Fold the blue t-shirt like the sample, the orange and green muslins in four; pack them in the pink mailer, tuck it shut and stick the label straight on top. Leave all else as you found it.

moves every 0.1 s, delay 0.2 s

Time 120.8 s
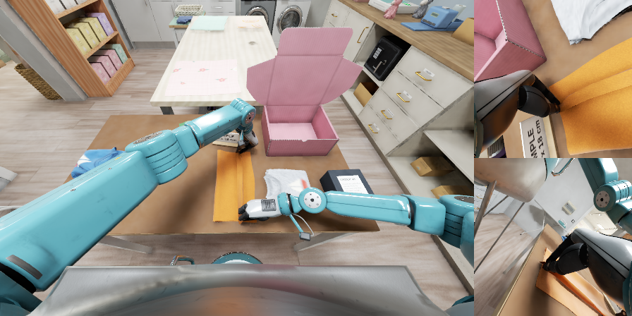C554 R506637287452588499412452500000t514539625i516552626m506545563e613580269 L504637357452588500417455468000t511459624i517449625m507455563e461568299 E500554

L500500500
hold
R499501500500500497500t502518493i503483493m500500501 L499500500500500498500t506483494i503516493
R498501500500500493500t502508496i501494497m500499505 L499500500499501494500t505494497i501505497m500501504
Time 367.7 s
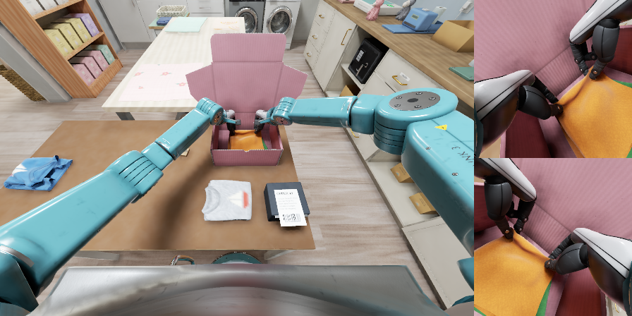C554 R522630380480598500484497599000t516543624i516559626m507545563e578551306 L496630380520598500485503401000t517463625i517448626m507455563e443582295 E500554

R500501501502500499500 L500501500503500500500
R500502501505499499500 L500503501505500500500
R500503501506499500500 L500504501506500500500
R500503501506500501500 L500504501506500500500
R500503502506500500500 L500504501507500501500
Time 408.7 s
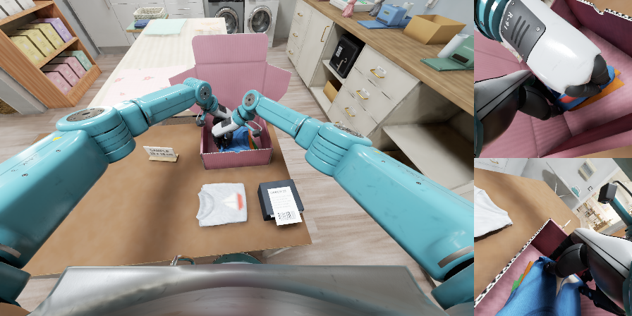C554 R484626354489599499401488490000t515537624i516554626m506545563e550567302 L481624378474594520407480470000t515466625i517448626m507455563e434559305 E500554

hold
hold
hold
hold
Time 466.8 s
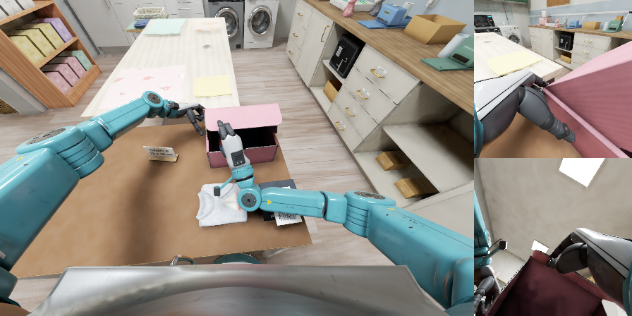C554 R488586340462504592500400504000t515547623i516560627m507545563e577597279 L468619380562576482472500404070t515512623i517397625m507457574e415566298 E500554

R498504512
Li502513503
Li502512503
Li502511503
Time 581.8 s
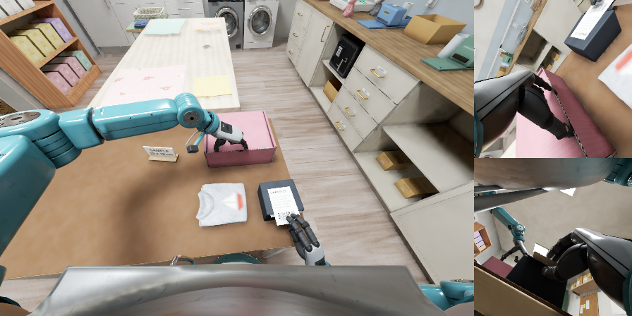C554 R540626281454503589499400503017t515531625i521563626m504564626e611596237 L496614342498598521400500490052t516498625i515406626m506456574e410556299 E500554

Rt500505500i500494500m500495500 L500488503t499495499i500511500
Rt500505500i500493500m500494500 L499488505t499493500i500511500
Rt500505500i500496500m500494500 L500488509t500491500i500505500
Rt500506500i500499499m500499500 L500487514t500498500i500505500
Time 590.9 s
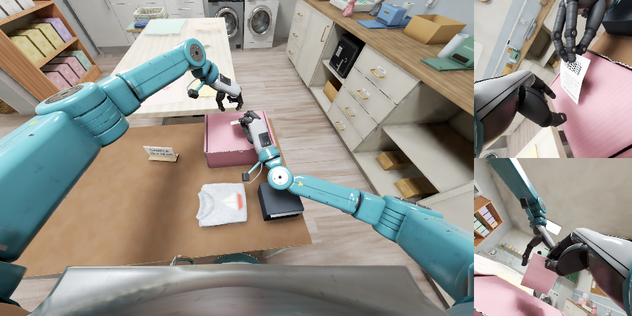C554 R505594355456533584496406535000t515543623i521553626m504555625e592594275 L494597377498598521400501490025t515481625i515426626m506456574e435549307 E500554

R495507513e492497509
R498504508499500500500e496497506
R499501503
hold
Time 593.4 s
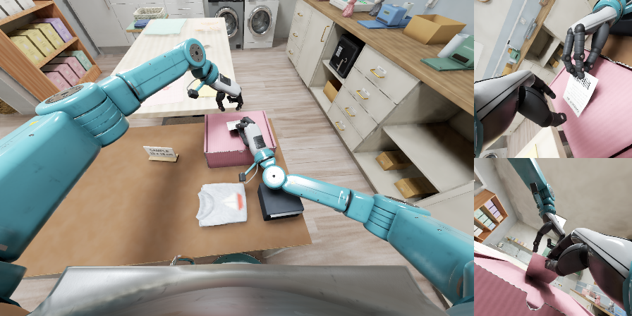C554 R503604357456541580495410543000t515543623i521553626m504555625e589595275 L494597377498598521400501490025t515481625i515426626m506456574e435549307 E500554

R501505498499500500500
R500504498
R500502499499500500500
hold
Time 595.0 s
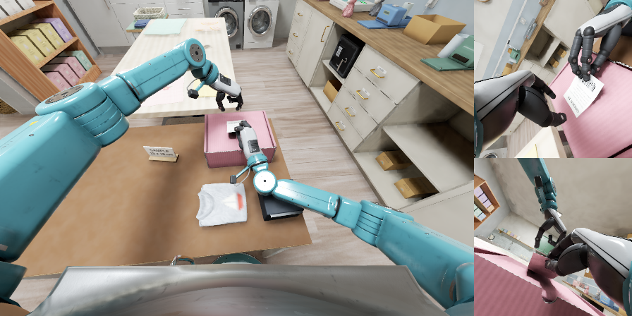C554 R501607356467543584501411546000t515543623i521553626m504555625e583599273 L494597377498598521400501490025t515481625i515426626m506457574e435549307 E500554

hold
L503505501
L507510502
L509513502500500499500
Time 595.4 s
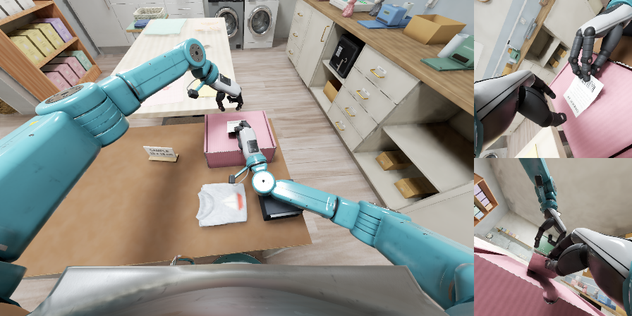C554 R501607356467543584501411546000t515543623i521553626m504555625e583599273 L495598378499598521400501490025t515481625i515426626m506457574e436549307 E500554

L508512502500499499500
L506512502
L505512502
L505513501
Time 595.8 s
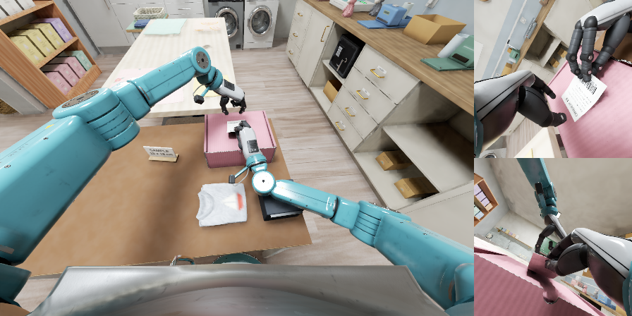C554 R501607356467543584501411546000t515543623i521553626m504555625e583599273 L498603378499598520401501489025t515481625i515426626m506457574e440552307 E500554

L503513500
L502513500
L502512501
L501508501
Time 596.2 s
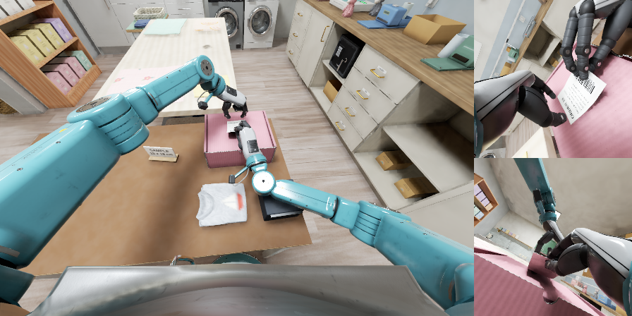C554 R501607356467543584501411546000t515543623i521553626m504555625e583599273 L499609379499598520401501489025t515481625i515426626m506456574e444554306 E500554

hold
hold
Rt502511496i499492497m500498500
hold
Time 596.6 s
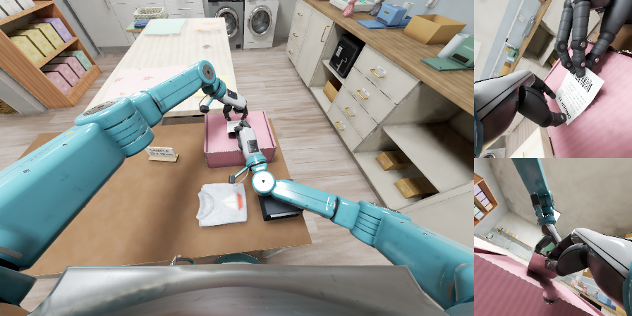C554 R501607356467543584501411546000t515543623i521553626m504555625e583599273 L500610379499598521401502489025t515481625i515426626m506457574e445555306 E500554

L500501500
L500502500
L501503499
L501503500
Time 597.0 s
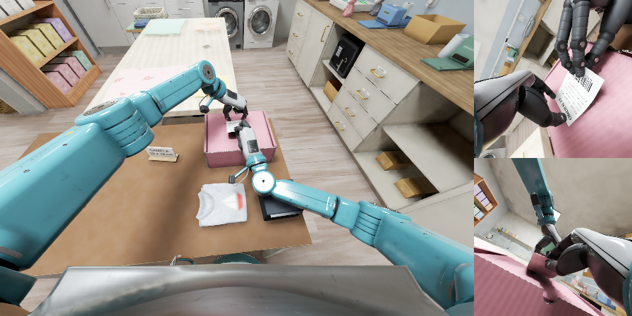C554 R501607356467543584501411546000t515543623i521553626m504556626e583599273 L500611379499598521401501489025t515481625i515426626m506456574e445555306 E500554

L500503500
L500503500
L500503500
L500503500
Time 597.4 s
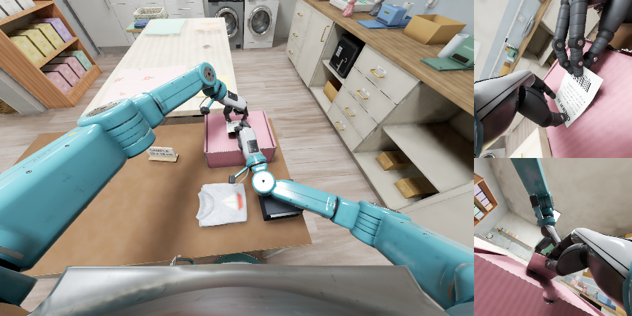C554 R501607356467543584501411546000t515543623i521553626m504556626e583599273 L500612379499598521401501489025t515481625i515426626m506456574e446556306 E500554

L500503500
L500504500
L500505500501500499500
L499506500
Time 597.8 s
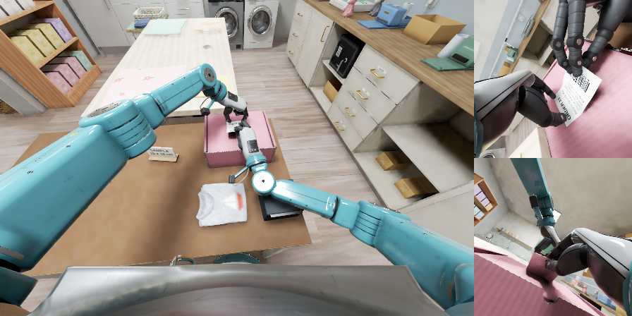C554 R501607356467543584501411546000t515543623i521553626m504555626e582599273 L500612379499598521401501489025t515481624i515426626m506456574e446556306 E500554

R500500500 L499500500500500500500
hold
hold
hold
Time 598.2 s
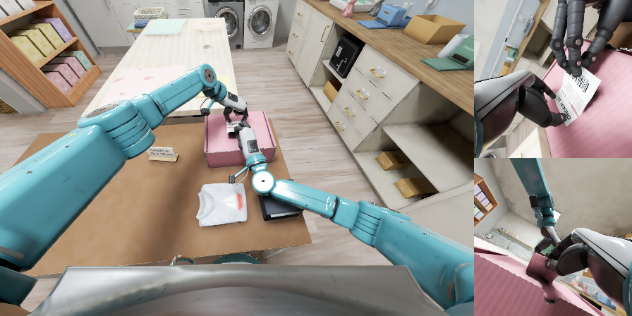C554 R501607356467543584501411546000t515543623i521553626m504556626e582599273 L500612378499598521401501489025t515481624i515426626m506456574e445556306 E500554

Rt502510496m500497498
hold
Rt501505498i500496498m500498499
Rt500500501i500499500m500500501
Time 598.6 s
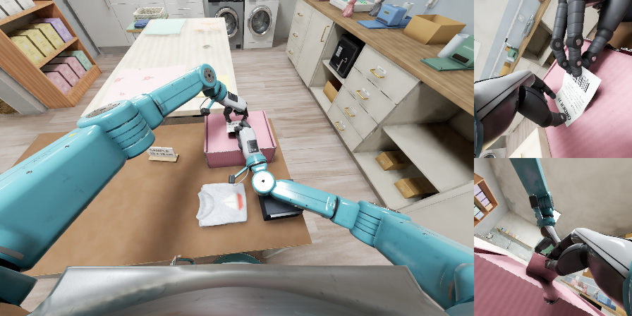C554 R501607356467543584501411546000t515543623i521553626m504555626e582599273 L500612378499598521401502489025t515481624i515426626m506456574e445556306 E500554

R500499500t500499500i500501500m500501500
R500498499t500498500i500502500m500502500
R501498497t500498500i500502500m500503500
R501498495t500497500i500503500m500504500
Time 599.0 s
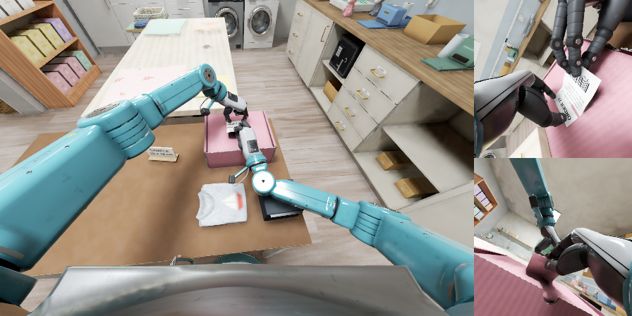C554 R501606356467543584501411546000t515542624i521554626m503556626e583599273 L500612378499598521401502489025t515481624i515426626m506456574e445556306 E500554

R501498494t500490500i500509500m500508500
R501498494t500484500i500512500m500509500
R502498492t500483500m501507500
R503498490t500486499 L500501500
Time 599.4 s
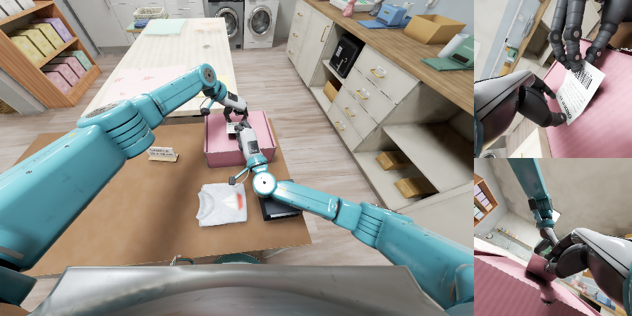C554 R502605354467543584501411546016t515532624i521562626m503564626e584600272 L500612379499598521401502489024t515480624i515426626m506457574e445556306 E500554

R503498488t500491499
R503498486i500500499
R504498485t500499500
R505497485t500501501
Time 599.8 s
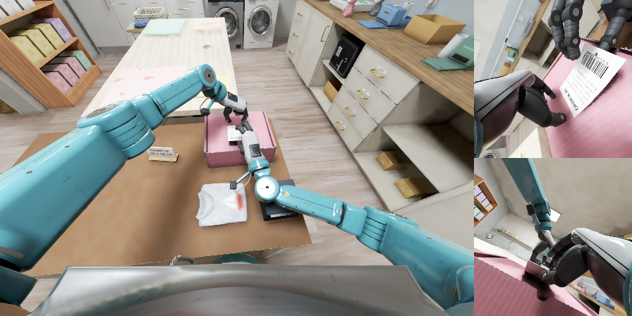C554 R503604349467543584501411546034t515519623i521568626m504567626e586600269 L500612379499598521401502489025t515481624i515426626m506457574e445556306 E500554

R507496485t500503501
R509496484t501504501e513498493
R510495484t500505501
R512495484501499500500t500504501
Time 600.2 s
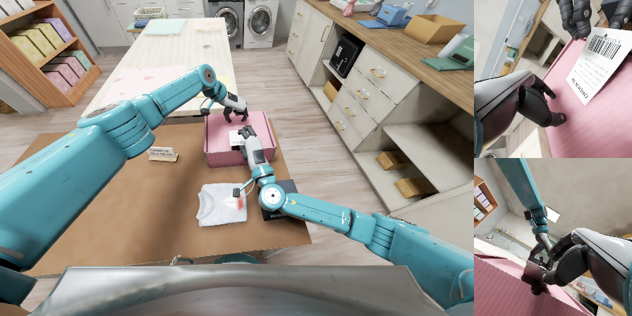C554 R506603342467543584501411546032t515521624i521567625m504567626e591601266 L500612378499598521401502489025t515481624i515426626m506457574e445556306 E500554

R515494484t500504500
R517493483501499500500t500503500
R519492482501499500500t500503500
R520492481501498500500
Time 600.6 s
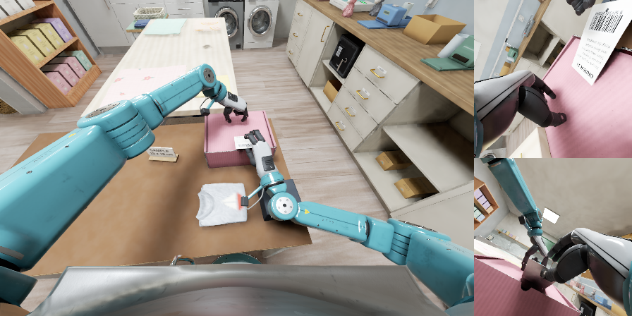C554 R512600335466542584500411545027t515525625i521567625m504567626e598599261 L500612378499598521401502489025t515481625i515426626m506457574e445556306 E500554

R522491481501498499500
R524491480501498499500e528482487
R526490480502498500500e529479487
R527490479502498500500t499499499
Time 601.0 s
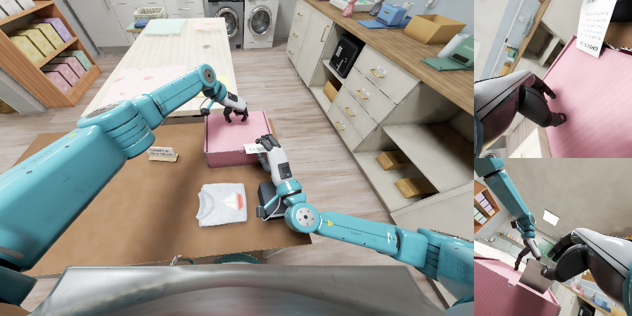C554 R523596325464541584498410543025t516527625i521567625m504567626e609593255 L500612379499598521401502489025t515481625i515426626m506456574e445556306 E500554

R529489478502498500500
R530488478502498500500
R524491483501498500500t500499500
R512496492
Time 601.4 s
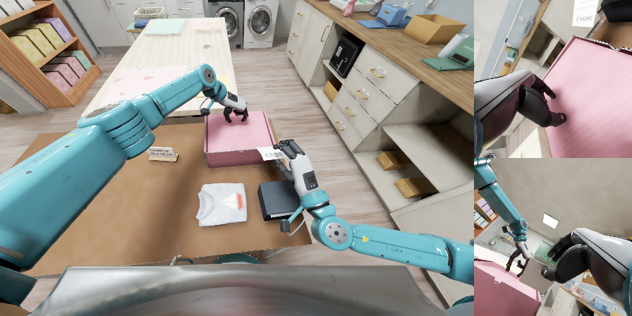C554 R533591317462539584497409541026t515526624i521567625m504567626e622582248 L500612378499598521401502489025t515481625i515426626m506457574e445556306 E500554

hold
hold
hold
R500500500
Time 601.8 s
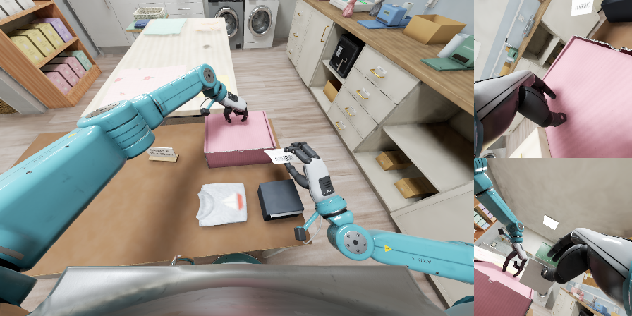C554 R536590315461539583496409541027t515526624i521567625m504567626e625578246 L500612378499598521401502489024t515481625i515426626m506456574e445556306 E500554

R495500506 L499499501
R487500517t500499501 L500498501
R481500525 L500495501
R479500526 L500492501
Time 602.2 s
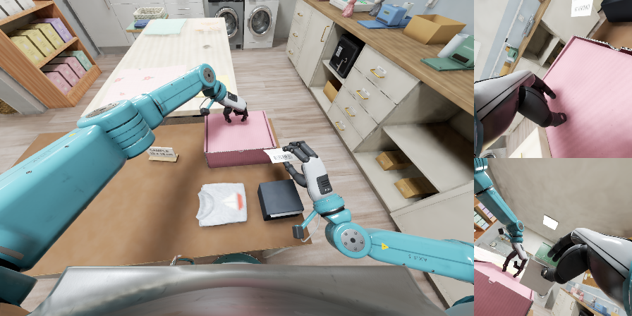C554 R533591320461539583496409541027t515525624i521567625m504567626e623581248 L500612379499598521401502489025t515481625i515426626m506456574e445556306 E500554

R479501525t501500500e480515521 L500489502
R481501524t501501500e481512521 L500488502
R482501523e481511519 L500489502
R482501523500501499500e481511518 L500490502
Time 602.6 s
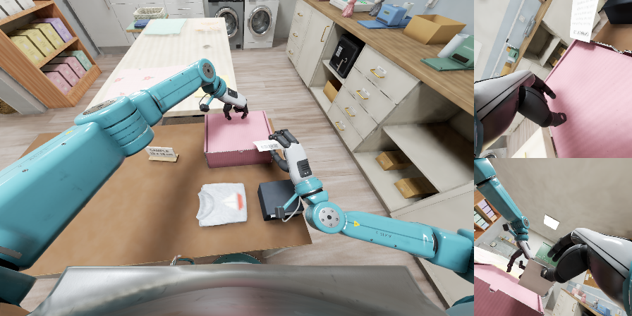C554 R524591330461539583496409541028t515525625i521567625m504567626e614588257 L500607379499598521401502489025t515481625i515426626m506456574e445554306 E500554

R482501522e481509517 L500491501
R484502521 L500493501
R485502520t500500499
R486502520 L500499500
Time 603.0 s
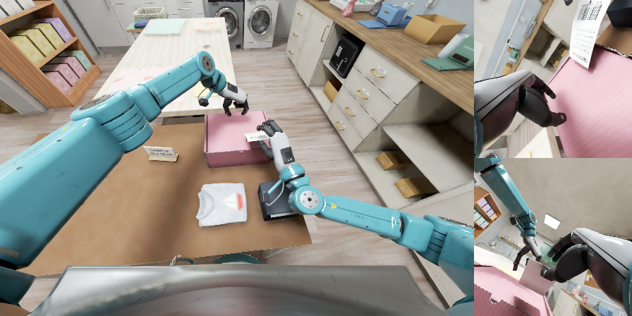C554 R517592340462539584496409541027t515526625i521567625m504567626e606592264 L500604380499598521401502489025t515481625i515426626m506456574e446552307 E500554

R487501519
R487502518
R488503517501500500500
R488503516
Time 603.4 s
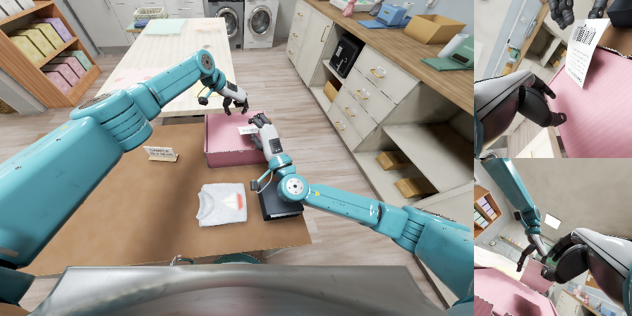C554 R511592348462539584496409541027t515526624i521567625m504567626e599594269 L500604380499598521401502489025t515481625i515426626m506457574e446552307 E500554

R489503516e486500512
R489504516t499500500e487499512
R490505515
R491504514
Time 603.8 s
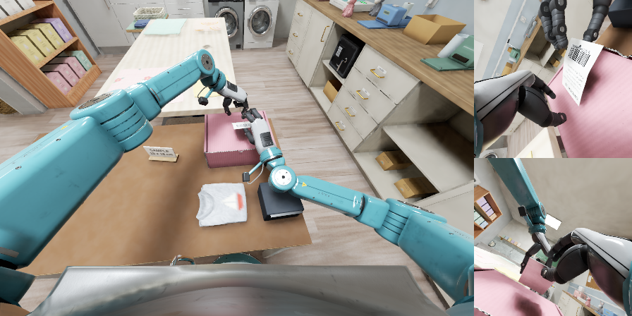C554 R507594354462538584496408540027t515526624i521567625m504567626e593594274 L500604380499598521401502489025t515481625i515426626m506457574e446552307 E500554

R492504513499501500500t500500501
R492505512
R494504509
hold
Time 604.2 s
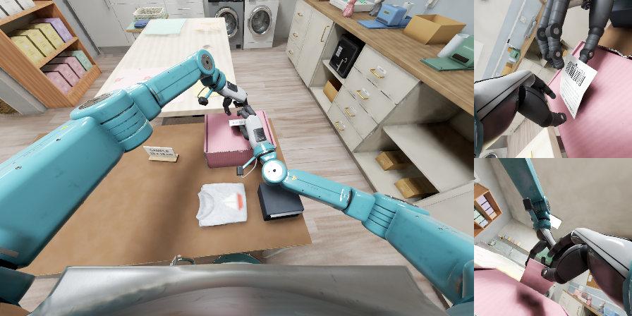C554 R503596360463539584496409541027t515525625i521567625m504567626e587595276 L500604380499598521401502489025t515481625i515426626m506456574e446552307 E500554

R499500501
R500500500
hold
hold
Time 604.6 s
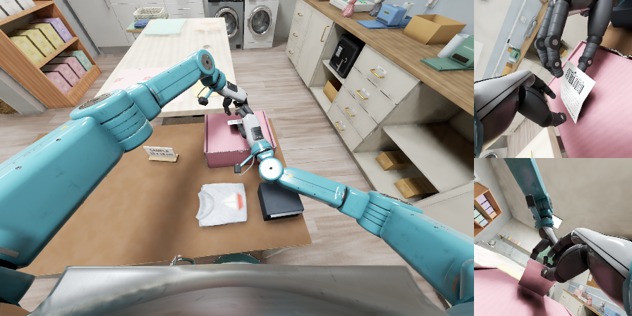C554 R503596361463539584496409541027t515525625i521567625m504567626e586595277 L500604380499598521401502489025t515481625i515426626m506456574e446552307 E500554

hold
Rt500500499
R500502500
R500504499501500501500
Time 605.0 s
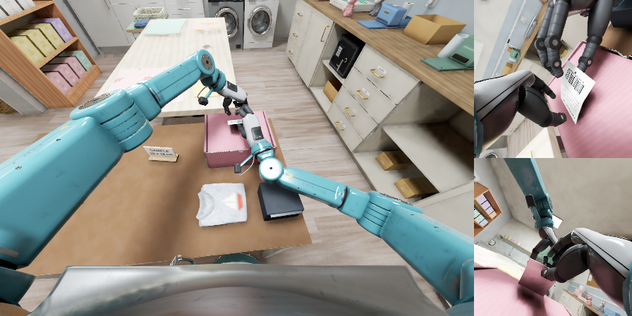C554 R503596361463539584496409541027t515526624i521567625m504567626e586595277 L500604380499598521401502489025t515481625i515426626m506456574e446552307 E500554

R500506498
R500506498499500500500t501500500
R500505498
R501505498499500500500
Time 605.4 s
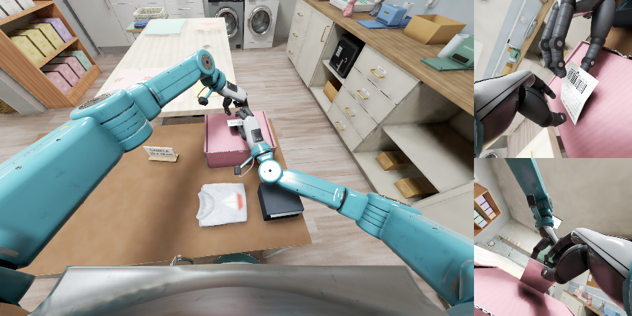C554 R503598360462539584497409540027t515526624i521567625m504567626e586596276 L500604380499598521401502489025t515481625i515426626m506457574e446552307 E500554

R501506497499500500500
R500506498498500500500
R500505498
R500505498499500500500
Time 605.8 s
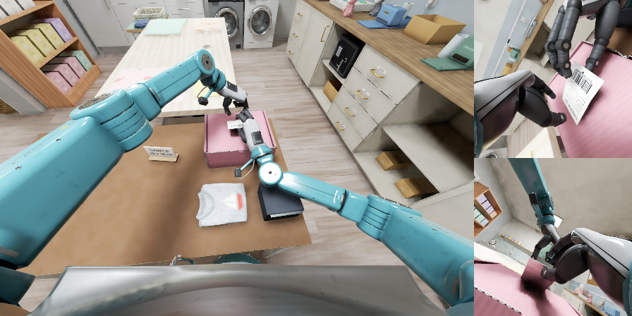C554 R503601359462540583497410543027t516525624i521567625m504567626e586597275 L500604380499598521401502489025t515481625i515426626m506456574e446552307 E500554

R501505498499500500500
R500505498499500500500t499501501
R500505498499500500500
R500506498499500500500
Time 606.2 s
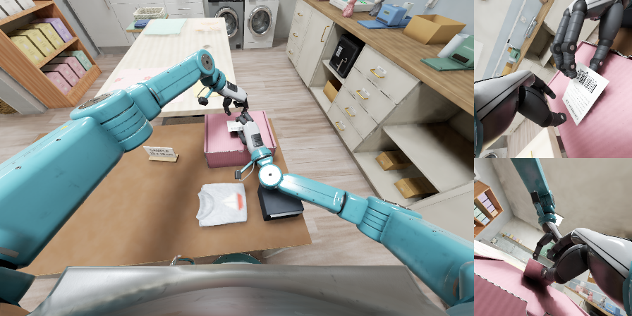C554 R503603358462542583497410544027t515526624i521567625m504567626e586597274 L500604380499598521401502489025t515481625i515426626m506456574e446552307 E500554

R500506499498500500500e501499501
R500506499
R500505499
R500505499499500499500t500499499
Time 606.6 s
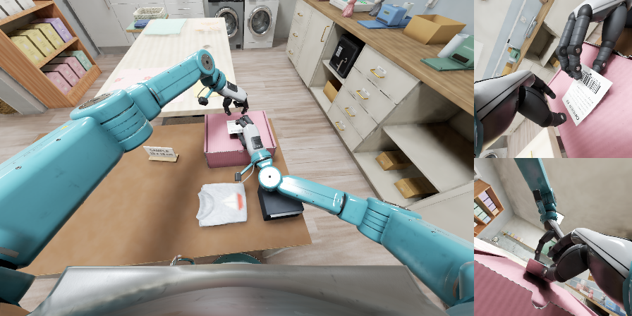C554 R503605358462543582497411545026t515526625i521567625m504567626e586597274 L500604380499598521401502489025t515481625i515426626m506456574e446552307 E500554

R500504499
hold
hold
hold
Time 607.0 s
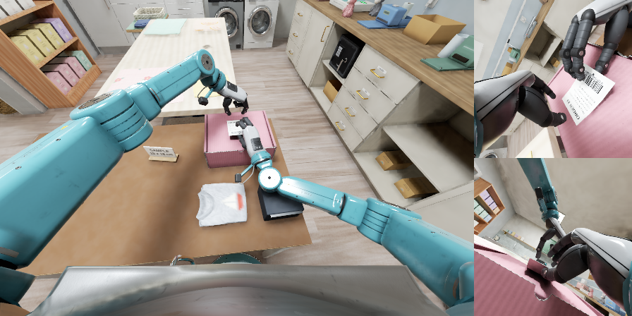C554 R503607357463544582496411546027t515526624i521567625m504567626e586597274 L500604380499598521401502489025t515481625i515426626m506456574e446552307 E500554

L500501499t500496500i500504500
L500503499t500496499i500504499
L500507498t500498500i500503500
L500509497499500499500t500498500i500503500
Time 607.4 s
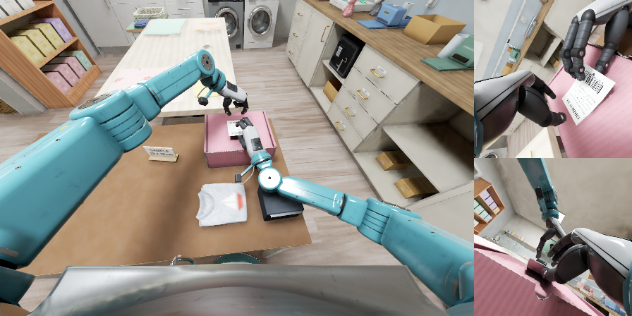C554 R503607357463544582496411546027t515525624i521567625m504567626e586597274 L500604380499598521401502489021t515478624i515429625m506457574e445552307 E500554

L500510497t500494499i500507499m500500498
L500510497t500499500i500502500m500500501
Rt501500501 L500511497i500499500m500500501
L499510497
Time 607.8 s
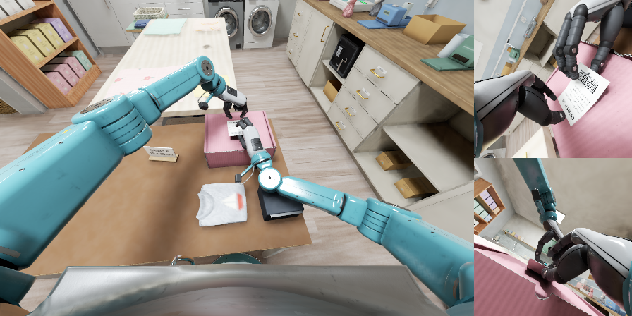C554 R503607357463544582496411546027t515525624i521567625m504567626e586597274 L500608379500598520401503489014t515474624i516434625m506457573e444555306 E500554

L499507498
L499505499
hold
hold
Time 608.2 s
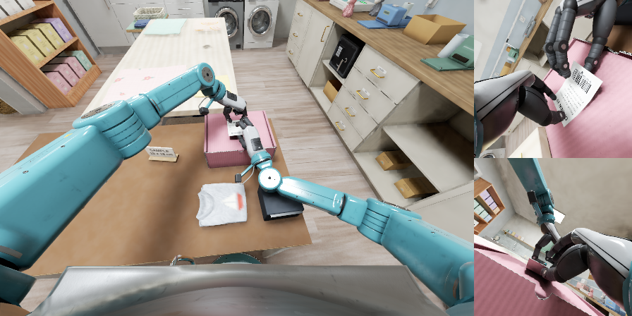C554 R503607357463544582496411546027t516525625i521567625m504567626e586597274 L499612378500598520401502489018t515476624i516431625m506457574e443557306 E500554

hold
L500501500
Rt500500499 L500503500
L500505501500499500500
L500506501
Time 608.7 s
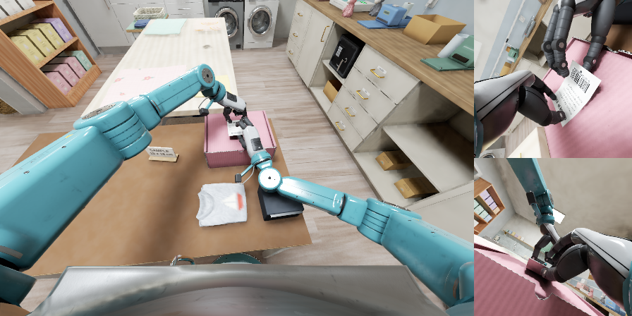C554 R503607357463544582496411546027t516525625i521567625m504567626e586597274 L499612378500598520401503489018t515476624i516431625m506457574e443557306 E500554

L500506501
R500500500t499501500
hold
hold
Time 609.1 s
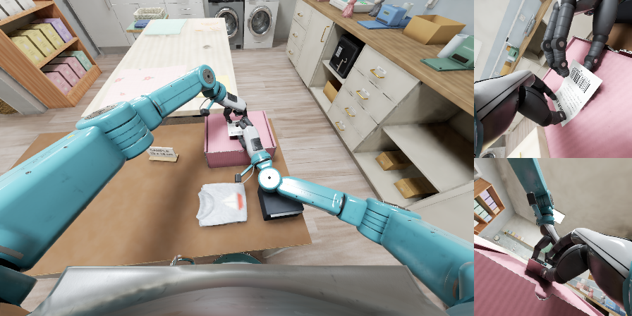C554 R503607357463544582496411546027t515525624i521567625m504567626e586597274 L500613378500598520401502488018t516477624i516431625m506457574e444557306 E500554

L499505500
hold
Lt499499501
hold
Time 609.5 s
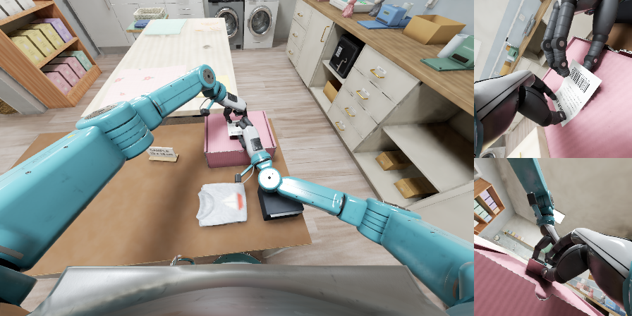C554 R503607357463544582496411546027t515526624i521567625m504567626e586598274 L500613378499598520401502488018t515477624i516431625m506457574e444557306 E500554

L500506501
L499506501
Lt499499500
L499506500
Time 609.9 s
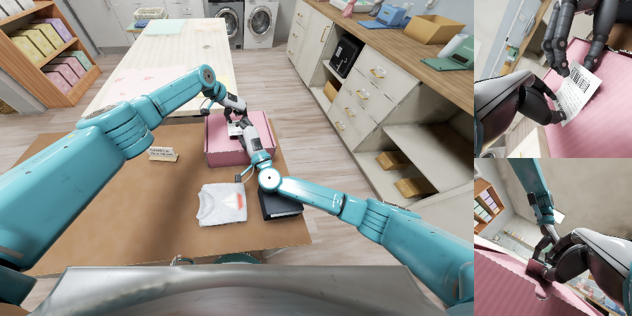C554 R503607357463544582496411546027t515526624i521567625m504567626e586598274 L500612378499598520401502488018t515476625i516431625m506457574e444557306 E500554

hold
Lt499499499
hold
hold
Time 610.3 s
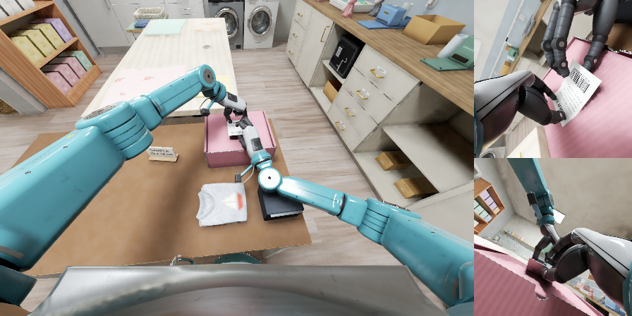C554 R503607357463544582496411546027t515526624i521567625m504567626e586597274 L500612378499598520401502488018t515476624i516431625m506457574e444557306 E500554

hold
hold
R501500499
R501500497t500499500
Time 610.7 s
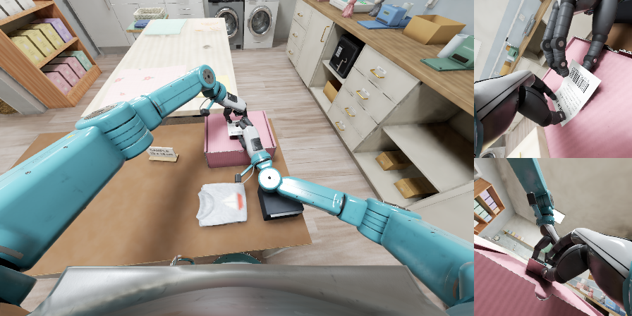C554 R503607357463544582496411546027t515526624i521567625m504567626e586597274 L500613378499598520401502488018t515476624i516431625m506457574e444557306 E500554

R501500495
R501500494
R500500501t500501500 Lt500500501
hold
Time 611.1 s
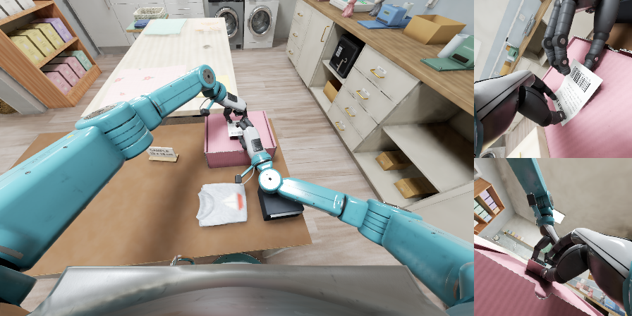C554 R503607356463544582496411546028t515524625i521567625m504567626e587598273 L500613378499598520401502488016t515475624i516431625m506457574e444557306 E500554

Rt500502500
Rt500501500 Lt501502501
hold
Lt501503501
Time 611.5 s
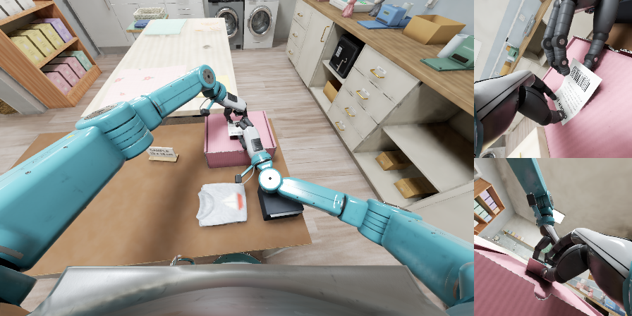C554 R503607357463544582496411546026t515526625i521567625m504567626e587598274 L500613378500598521401502488016t514475624i516431625m506457574e444557306 E500554

hold
hold
R500501500 Lt501503500
R500501499 Lt501504500
R500500498
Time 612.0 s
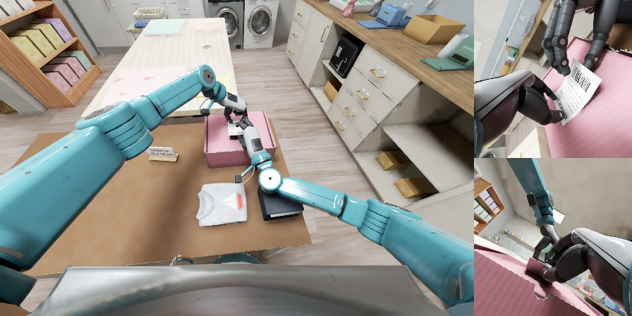C554 R503607357463544582496411546026t515526625i521567625m504567626e587598274 L500612378500598521401502488016t515475625i516431625m506457574e444557306 E500554

R500500498
R500500498
R500500498 Lt501504501
R501500497
